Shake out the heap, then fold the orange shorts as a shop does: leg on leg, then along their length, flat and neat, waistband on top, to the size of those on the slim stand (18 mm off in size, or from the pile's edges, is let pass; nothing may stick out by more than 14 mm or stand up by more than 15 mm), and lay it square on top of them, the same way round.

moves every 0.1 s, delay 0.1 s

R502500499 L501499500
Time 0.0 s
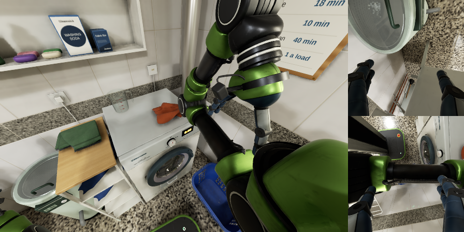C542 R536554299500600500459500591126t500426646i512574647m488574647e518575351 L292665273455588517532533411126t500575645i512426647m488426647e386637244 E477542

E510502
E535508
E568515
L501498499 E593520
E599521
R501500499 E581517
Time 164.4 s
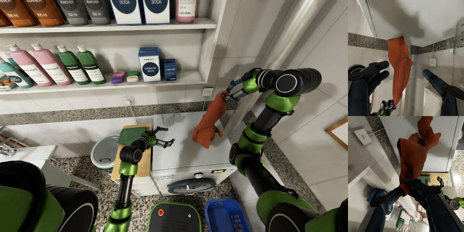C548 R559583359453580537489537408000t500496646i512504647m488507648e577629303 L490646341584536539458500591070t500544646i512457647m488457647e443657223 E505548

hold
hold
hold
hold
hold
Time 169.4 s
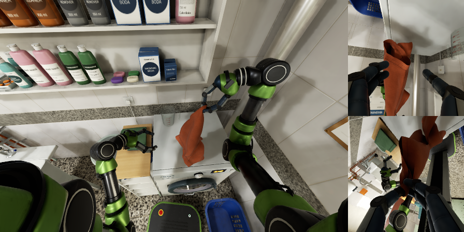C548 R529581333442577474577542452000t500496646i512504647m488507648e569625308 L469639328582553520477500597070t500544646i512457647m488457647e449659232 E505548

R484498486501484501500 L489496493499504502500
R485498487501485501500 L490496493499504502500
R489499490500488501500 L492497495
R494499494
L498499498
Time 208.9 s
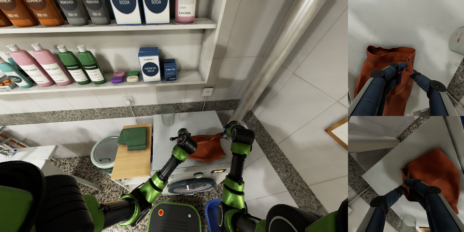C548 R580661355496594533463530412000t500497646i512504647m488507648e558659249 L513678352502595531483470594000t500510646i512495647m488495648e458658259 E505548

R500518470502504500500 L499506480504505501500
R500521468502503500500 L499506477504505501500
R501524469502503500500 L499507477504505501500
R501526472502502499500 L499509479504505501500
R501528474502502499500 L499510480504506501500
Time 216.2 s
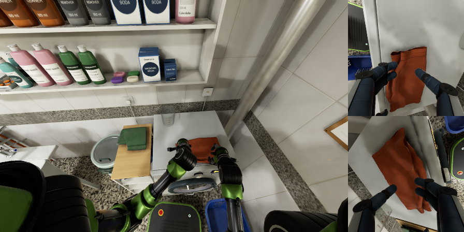C548 R553674326491588547481545413037t500472645i512526646m488526646e557652200 L512672330504597525491476597037t500528646i512474647m488474647e451659251 E505548

R458519503504488500500 L500516506494497500500
R468518503502493500500 L500515504
R476517503 L499515501
R480517502 L499514499
R482517502 L499514499
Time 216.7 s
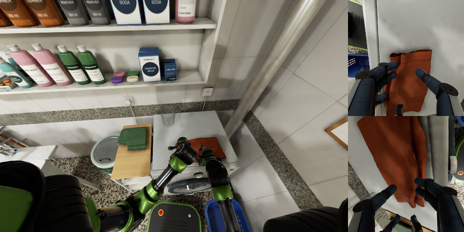C548 R539681328486586549492548413037t500472645i512526646m488526646e563652201 L512678332503598518488482598037t500528646i512474647m488474647e452659252 E505548

R483516502 L499514499
R488512502 L500510499
R492507501
hold
hold
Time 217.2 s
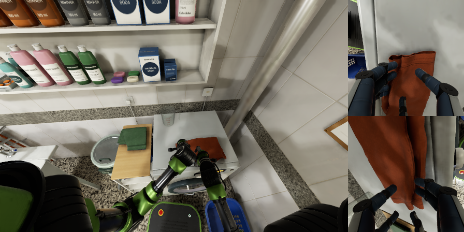C548 R534686329486586549492548413037t500472645i512526646m488526646e565653204 L512683332503598518488482598037t500528646i512474647m488474647e451659251 E505548

hold
hold
R500502499 L499504499
R500505498 L499509499
R500507497 L499513500
R500508497 L499515500
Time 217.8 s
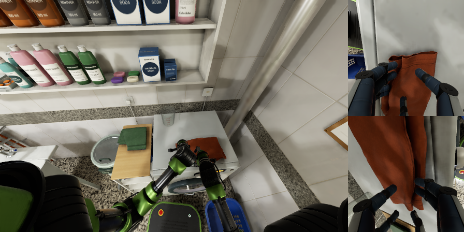C548 R534688329486586549492548413037t500472645i512526646m488526646e565653203 L512685332503598518488482598037t500528646i512474647m488474647e450659250 E505548

R500508497 L499516500
R500508497 L499516499
R500508497 L499516499
R499508498 L499515499
R499506498 L499511499
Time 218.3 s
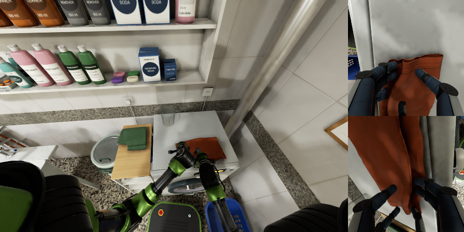C548 R534691328486586549492548413037t500472645i512526646m488526646e566652203 L512691332503598518488483598037t500528646i512474647m488474647e449659249 E505548

hold
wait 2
Ri500501501
hold
Lt500495500i500504500m500505500
Ri500502501 Lt500494500i500505500m500506500
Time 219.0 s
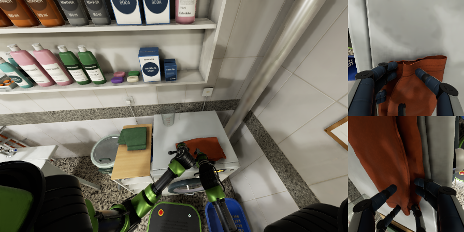C548 R534692328486586549492548413036t500472645i512525646m488526646e566652203 L511693332503598518488482598036t500527646i512474647m488474647e449659249 E505548

hold
Ri500503501 Lt500494500i500505500m500506500
Lt500494500i500505500m500506500
Lt500494500i500505500m500506500
Lt500494500i500505500m500506500
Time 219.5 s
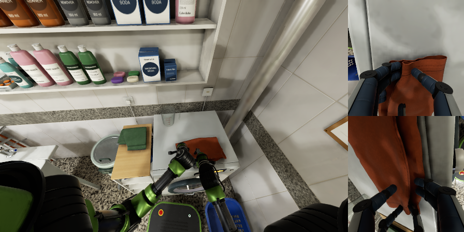C548 R534692328486586549492548413036t500472645i512525646m488526646e566652203 L512693332503598518488482598018t500517646i512482647m488483647e449659249 E505548

Ri500503501 Lt500494500i500505500m500506500
Ri500504501 Lt500494500i500505500m500506500
Lt500494500i500505500m500506500
Lt500494500i500505500m500506500
Lt500494499i500505500m500507499
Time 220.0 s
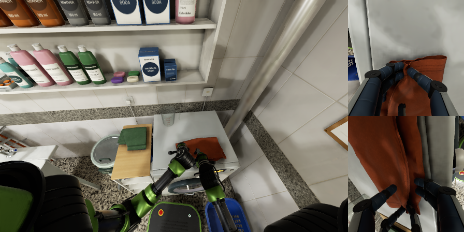C548 R534692328486586549492548413036t500472645i512525647m488526646e566652203 L512693332503598518488482598003t500510646i512489647m488490648e449659249 E505548

Lt500493499i500506500m500507499
Ri500505501 Lt500494500i500506500m500507499
Lt500494500i500506500m500507499
Lt500498499i500507499
Lt500490496i500507497m500509496
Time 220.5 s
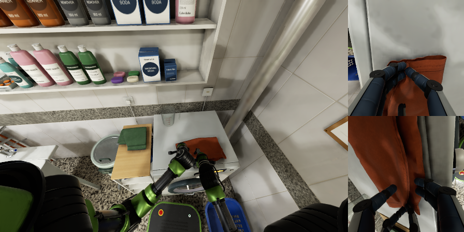C548 R534692328486586549492548413037t500472645i512525647m488526646e566652203 L512693332503598518488482598000t500508648i512493648m488494649e449659249 E505548

Lt500477487i500517491m500519490
Ri500505501 Lt500466478i500525485m500527484
Lt500464475i500528484m500530482
Li500527484
hold
Ri500505501
hold
hold
hold
Ri500506501
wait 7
L500499497
L500498495
L500498492
L500497491
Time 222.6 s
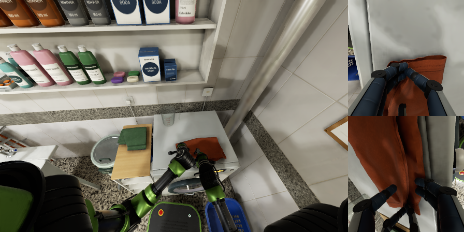C548 R534692328486586549492548413037t500472645i512526647m488526646e566652203 L512692332503598518488482598000t500505646i512496647m488495648e449659249 E505548

L500497490
L500497491
L500498493
hold
hold
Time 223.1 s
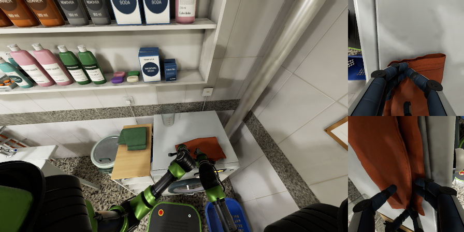C548 R534692328486586549492548413037t500472645i512526647m488526646e566652203 L512692329503598518488482598000t500505646i512496647m488495648e447660248 E505548

hold
hold
Ri500505501 L499500502
L499500505
L499501507
L499501508
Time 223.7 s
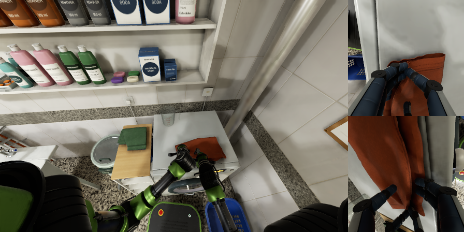C548 R534692328486586549492548413037t500472645i512526647m488526646e566652203 L512692329503598518488482598000t500505646i512496647m488495648e448660248 E505548

hold
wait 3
Lt500466476i500525485m500529483
Lt500479486i500513492m500517490
Lt500506496i500490498m500493497
Lt500523499i500479500m500481499
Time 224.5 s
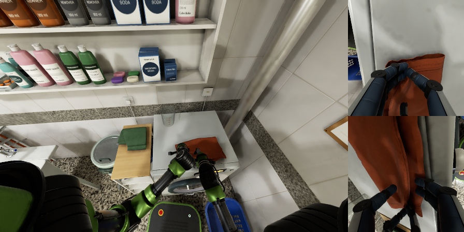C548 R534692328486586549492548413037t500472645i512526647m488526646e566652203 L512692331503598518488482598000t500506646i512495646m488494648e448659249 E505548

Lt500529500i500472501m500474500
Ri500504501 Lt500525501i500476501m500476500
Lt500511500i500488500m500487500
Lm500495500
hold
